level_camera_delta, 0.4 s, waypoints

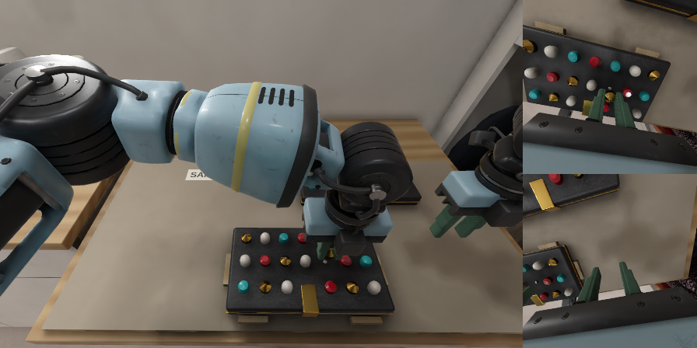R 326 361 218, 0 100 -1, 100 0 1, 34. L 118 389 191, 0 100 0, 100 0 -1, 18. Base. Head 0 46. Camera 477, 0 72 70, 100 0 0

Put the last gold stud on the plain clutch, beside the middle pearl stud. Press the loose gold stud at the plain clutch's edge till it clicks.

R500500500500500500500 L500515500500500500482 B500500500
